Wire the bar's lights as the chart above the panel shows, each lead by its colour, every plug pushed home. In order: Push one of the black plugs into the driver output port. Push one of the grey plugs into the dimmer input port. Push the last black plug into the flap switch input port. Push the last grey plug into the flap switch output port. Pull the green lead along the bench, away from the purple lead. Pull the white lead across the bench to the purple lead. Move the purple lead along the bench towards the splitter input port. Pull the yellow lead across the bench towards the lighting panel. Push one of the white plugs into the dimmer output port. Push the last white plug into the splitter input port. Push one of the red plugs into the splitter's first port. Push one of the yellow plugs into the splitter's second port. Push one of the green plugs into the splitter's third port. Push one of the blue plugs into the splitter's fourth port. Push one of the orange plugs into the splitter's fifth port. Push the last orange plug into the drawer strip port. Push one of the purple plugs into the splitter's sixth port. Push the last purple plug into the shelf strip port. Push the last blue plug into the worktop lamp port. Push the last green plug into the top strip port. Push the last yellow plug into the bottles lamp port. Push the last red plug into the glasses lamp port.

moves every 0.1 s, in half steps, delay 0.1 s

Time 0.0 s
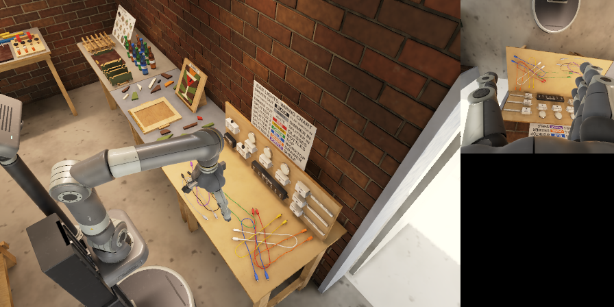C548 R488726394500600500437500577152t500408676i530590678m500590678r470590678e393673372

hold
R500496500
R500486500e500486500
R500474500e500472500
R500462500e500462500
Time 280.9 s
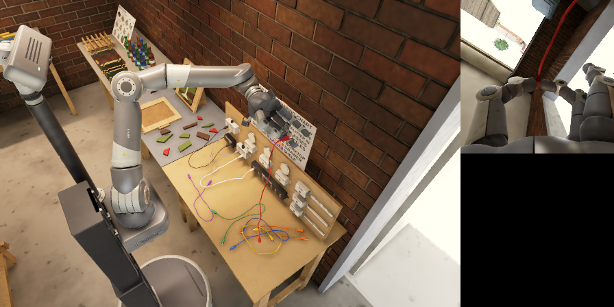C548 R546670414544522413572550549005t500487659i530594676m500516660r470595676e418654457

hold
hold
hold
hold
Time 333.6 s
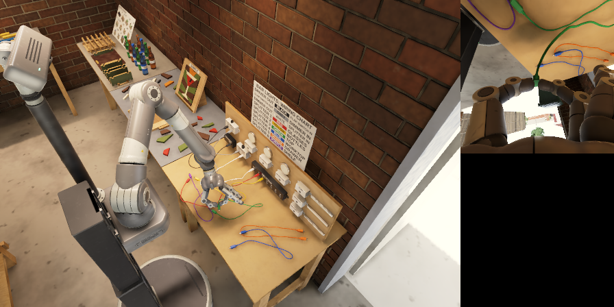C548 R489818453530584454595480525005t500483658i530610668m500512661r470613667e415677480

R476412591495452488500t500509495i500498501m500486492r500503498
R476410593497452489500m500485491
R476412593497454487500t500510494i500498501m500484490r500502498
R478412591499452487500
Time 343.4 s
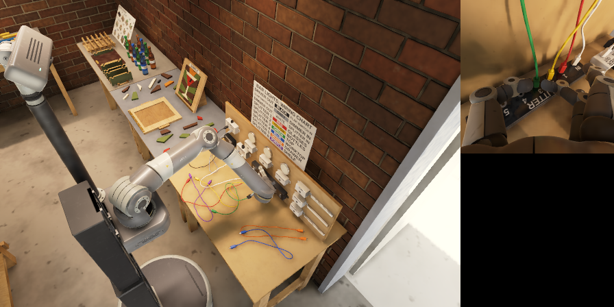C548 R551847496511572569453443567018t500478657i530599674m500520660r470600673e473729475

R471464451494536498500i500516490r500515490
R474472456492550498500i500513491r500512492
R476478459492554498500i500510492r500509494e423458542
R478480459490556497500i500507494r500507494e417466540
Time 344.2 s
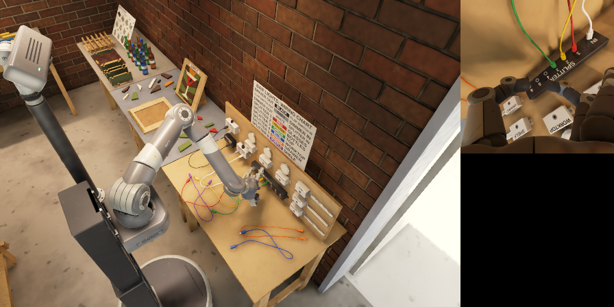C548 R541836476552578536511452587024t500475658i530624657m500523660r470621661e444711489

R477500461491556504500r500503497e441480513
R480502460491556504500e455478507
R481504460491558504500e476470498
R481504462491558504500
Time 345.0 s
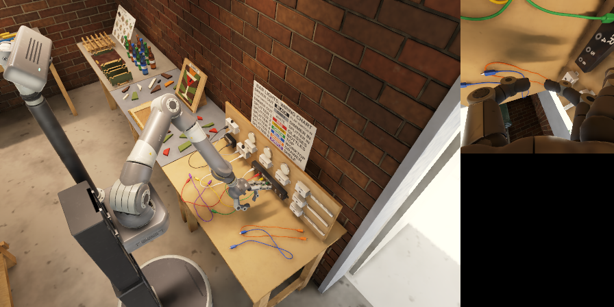C548 R532837457552583480577464552024t500475658i530624657m500523660r470625657e441698486

R484502459496558509500
R484502459497558510500
R486502459497556510500
R486504457499556510500
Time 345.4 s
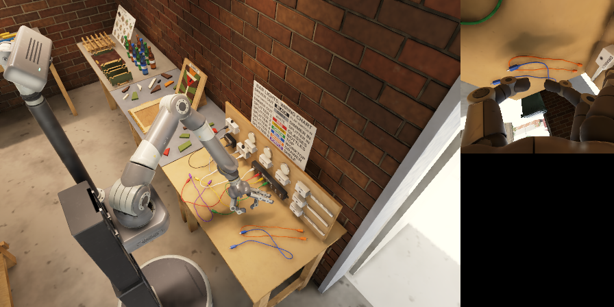C548 R527837447533585459594470516024t500475658i530624657m500523660r470625657e453695479

R484504457501556511500
R485504455501556511500
R485502455502556509500
R485504453504556509500
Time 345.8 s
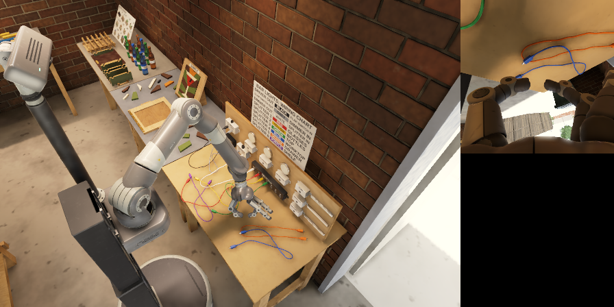C548 R523838437508586450594477475024t500475658i530624657m500523660r470625657e466695472

R485504453504556509500
R486504451506556510500
R484512450506554508500
R481522447507552506500
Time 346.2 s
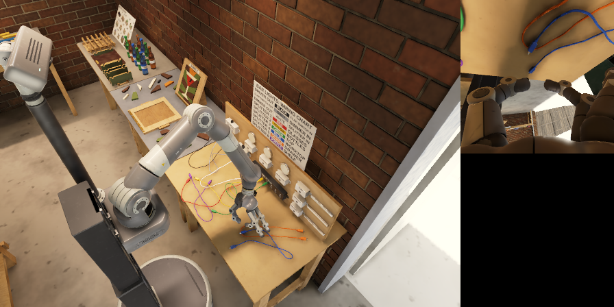C548 R519839427482588456576484437024t500475658i530624657m500523660r470625657e478696461

R479538445507548506500
R479550445505542503500
R483550454505532503500
R486540467504522501500
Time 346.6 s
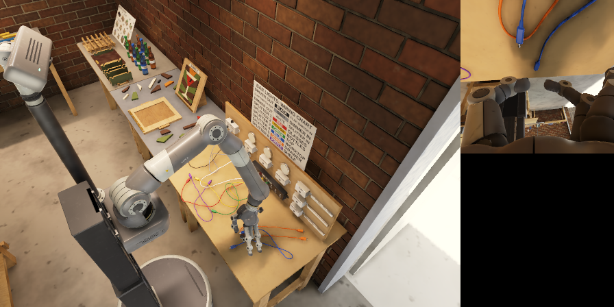C548 R514848416466588468551489415024t500475658i530624657m500523660r470625657e490703451

R492520481502512499500
R498506493
hold
R500500500
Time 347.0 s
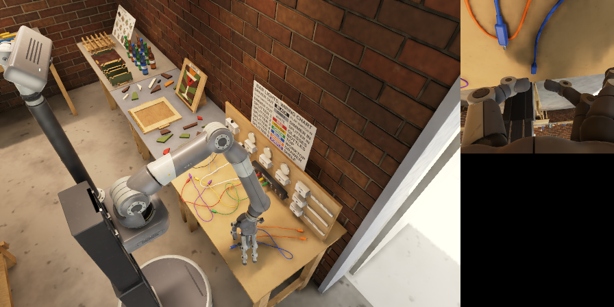C548 R513852412463589472544490411024t500475658i530624657m500523660r470625657e492704448

hold
hold
R494514498500506500500
R488530497500510500500
R491536496500510500500
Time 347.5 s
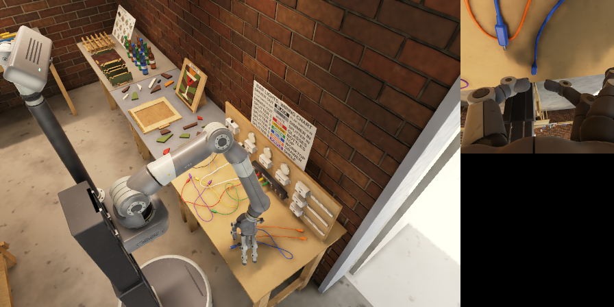C548 R512854412462589473541490409024t500475658i530624657m500523660r470625657e493707447

R494536498500506500500
R496530499
R498524499500502500500
R500512500
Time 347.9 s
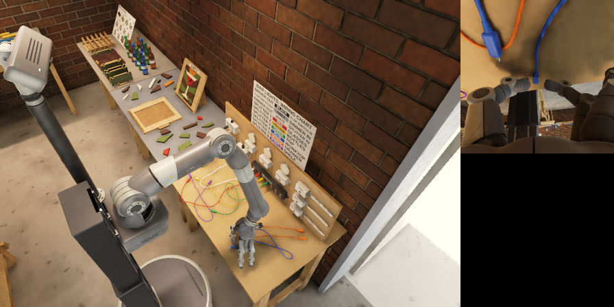C548 R510861412461589474538490408024t500475658i530624657m500523660r470625657e495713447

R498504499
hold
Rt500504500m500496500
Rt500505500m500495500
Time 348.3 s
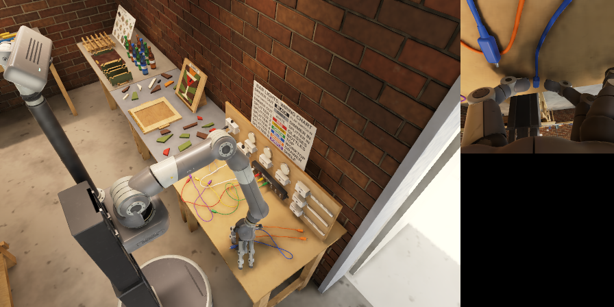C548 R510863412461589475537490408024t500475658i530624657m500522660r470625657e495713447

hold
Rt500504500m500495500
Rt500503500m500495500
Rt500503500m500495500
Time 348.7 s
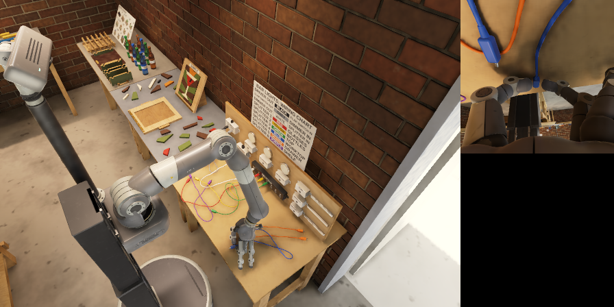C548 R510862412461589475537490408013t500480658i530624657m500516660r470625657e495713447

Rt500504500m500495500
Rt500504500m500495500
Rt500501498m500497498r500499501
Rt500501498i500497503m500496497r500496503
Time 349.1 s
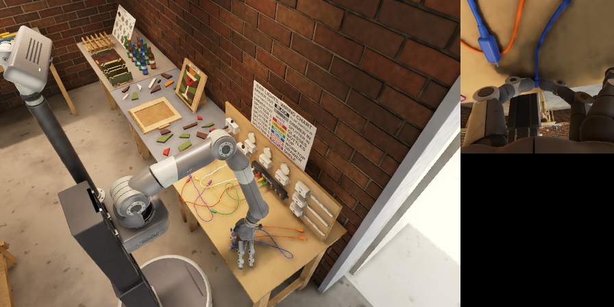C548 R510862412461589475537490408007t500483659i530624657m500513661r470625657e495713447

Rt500503498i500495505m500494497r500495505
Ri500494505r500495504
Rt500504498i500497503r500495504
Rt500505498i500498501m500494497
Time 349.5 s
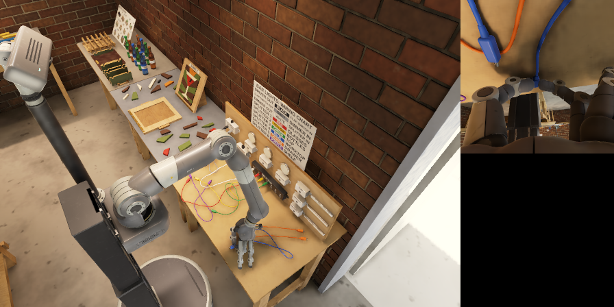C548 R510862412461589475537490408006t500482658i530619662m500512660r470619662e495713447

Ri500497502m500493497r500497503
R500498500t500506497m500492496r500497503
R500482500i500496503m500491496
R500460500500498500500t500506497i500495503m500490495r500501499
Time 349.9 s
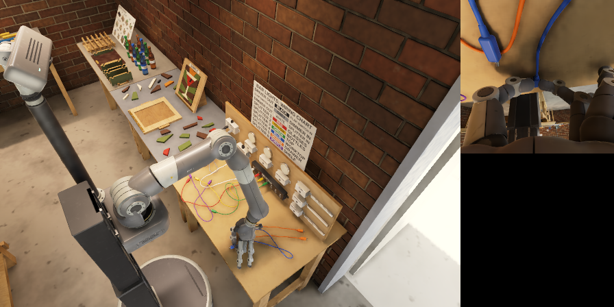C548 R510861412461589475537490408006t500483658i530616664m500512660r470615665e495712447

R502440501502496501500t500507497i500493504r500501499e489446493
R502428499501492502500t500508496i500492505m500489494r500498501e486440492
R510408494502478507500i500493504m500488494r500497502
R514390493505462512500t500509495i500494504m500487493
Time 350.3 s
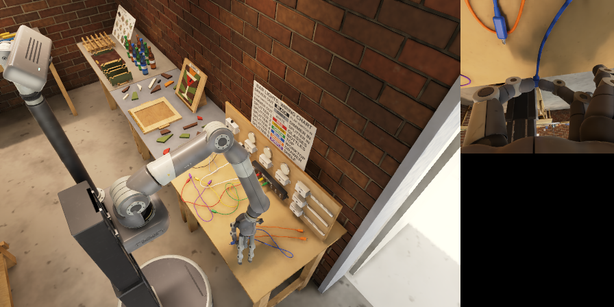C548 R511845411462588473546492411005t500483658i530607670m500512660r470609669e491698446

R514378493507454514500i500495503m500486492
R515374491506450516500r500504497
R519372490504446517500t500510494i500499501m500485491
R519372490502446517500i500501500m500484490r500505496
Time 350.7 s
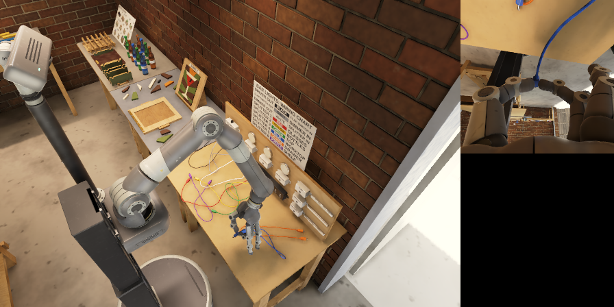C548 R515817409465587464575503434005t500483658i530602672m500512660r470608670e481678443

R519372492499446518500t500511494i500502499m500483490
R517370492497446518500t500511493
R517370490495446517500t500512493m500482489
R517372492495446519500i500499500m500481488
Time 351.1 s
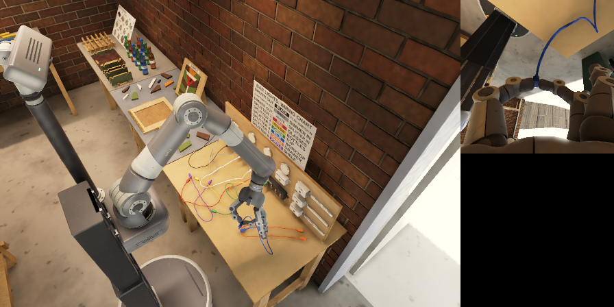C548 R519789407473583451595513470005t500483658i530604672m500512660r470607671e467662439

R517372492493446519500
R517372492492444516500t500513492i500498501m500480487r500505496
R515372491490444516500
R515370491488446515500t500514491i500498501m500479486r500505497
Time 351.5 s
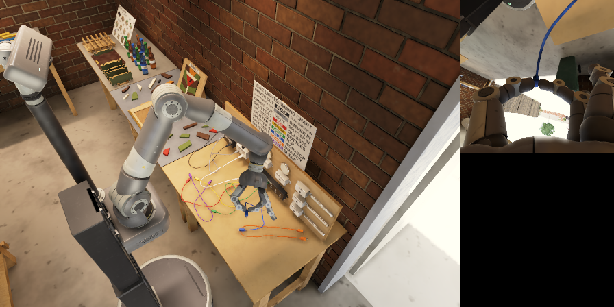C548 R523761405487579439597524511005t500483659i530602672m500512660r470606671e452649432

R515370489486446515500
R515372489484444512500t500515491i500497502m500477485r500504497
R513372491483444510500
R513372491483444510500t500516490i500497502m500476484r500501499
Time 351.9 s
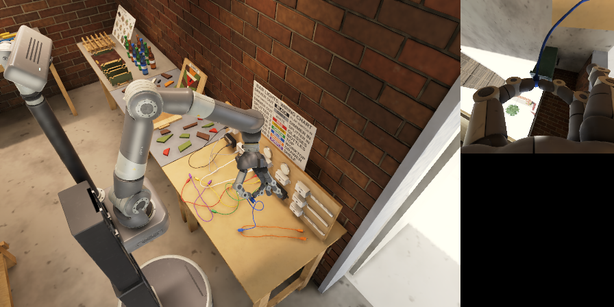C548 R526732403509572431582534546005t500483659i530600674m500512660r470607671e436640420

R513372489483444508500
R514372487482444506500t500516489i500497501m500475483r500503498
R514374487482446506500
R513382489483450504500
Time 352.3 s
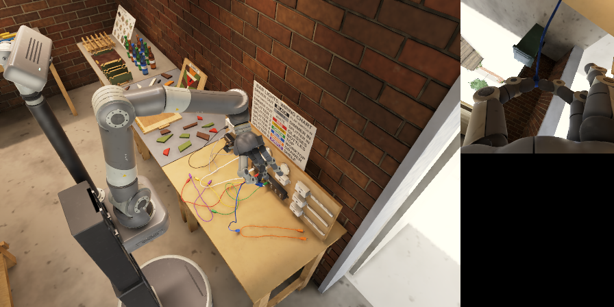C548 R529704400534566433554544571005t500483659i530596675m500512660r470606672e420635402

R510408492485462500500t500517489i500499501m500475482r500502498
R508438494490474499500
R507468498494486500500
hold
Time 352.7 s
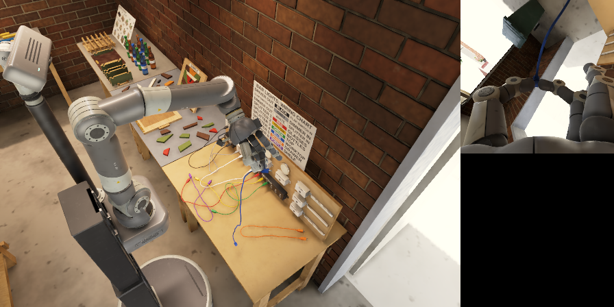C548 R531690399548562438538550578005t500483659i530596676m500512660r470602674e413635393

Rt500514491i500498501m500479486r500505497
Rt500510493i500496501m500484490r500503498
R498500499t500508495i500497501m500487493r500503498
Rr500503498
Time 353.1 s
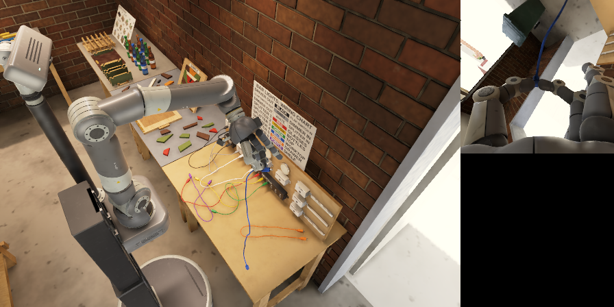C548 R531690399548561437538550578005t500483659i530592677m500512660r470602674e413635393

Ri500501499r500505497
hold
hold
hold
